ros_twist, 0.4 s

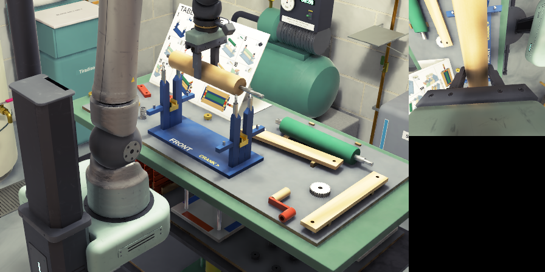R 420 100 246, 1 0 -100, -100 0 -1, 50. Base. Camera -645 -963 904, 62 61 -50, 71 -70 2

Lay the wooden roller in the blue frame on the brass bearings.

twist: {linear: {x: -0.002, y: 0.000, z: -0.156}, angular: {x: 0.00, y: 0.02, z: 0.00}}
gripper: {position: 0.040}
cmd_vel: {linear: {x: 0.000, y: 0.000}, angular: {z: 0.000}}
